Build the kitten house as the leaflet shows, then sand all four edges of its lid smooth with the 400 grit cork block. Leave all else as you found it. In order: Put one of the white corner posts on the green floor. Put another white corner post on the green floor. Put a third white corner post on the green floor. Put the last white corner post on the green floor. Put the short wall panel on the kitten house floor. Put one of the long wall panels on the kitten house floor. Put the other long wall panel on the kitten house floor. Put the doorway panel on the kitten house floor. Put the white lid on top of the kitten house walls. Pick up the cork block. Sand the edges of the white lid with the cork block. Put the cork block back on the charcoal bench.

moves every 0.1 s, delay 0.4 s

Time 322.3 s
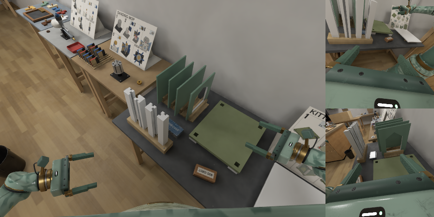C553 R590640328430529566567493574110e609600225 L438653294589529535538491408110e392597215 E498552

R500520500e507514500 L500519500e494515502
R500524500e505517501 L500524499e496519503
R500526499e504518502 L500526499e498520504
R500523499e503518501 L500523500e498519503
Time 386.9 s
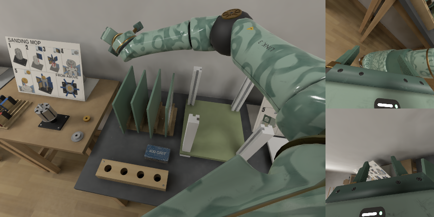C551 R448584406455535582571570510062e539545338 L416686204521562576591460507110e432588141 E470551

R523523477487503481500
R521520476488501482500
R518516477489500483500e498502499
R515512480489500485500e498503499
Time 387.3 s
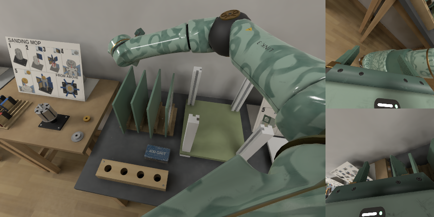C551 R460598399481559579589544489062e539545338 L416686204521562576591460507110e432588141 E470551

R512510483491499488500
R510507486493499491500
R508504489494499493500
R505503493496499496500
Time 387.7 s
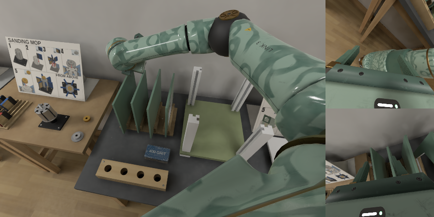C551 R469606389499574568597517482062e538545338 L416686204521562576591460507110e432588141 E470551

R502501496
R501500499499500499500
hold
hold
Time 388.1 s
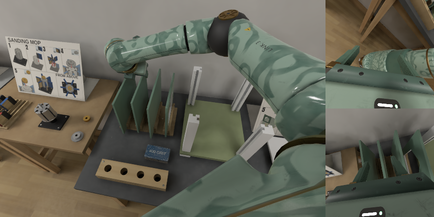C551 R473609383508580560599502483062e538545338 L416685204521562576591460507110e432588141 E470551

hold
R500500500501500500478
hold
R500500500500500500500
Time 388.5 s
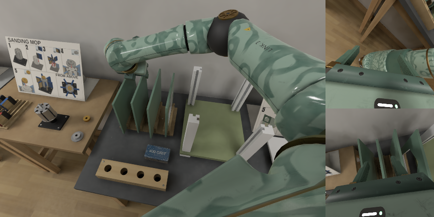C551 R474609383509580559599501484062e537545338 L416685204521562576591460507110e432588141 E470551

hold
hold
hold
R501505499
R500518499
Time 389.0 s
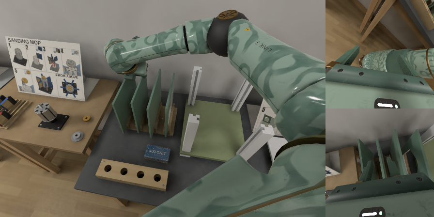C551 R474609383509580559599501484040e537545338 L416685204521562576591460507110e432588141 E470551

R500528500
R500531500
R500528500
R500522499
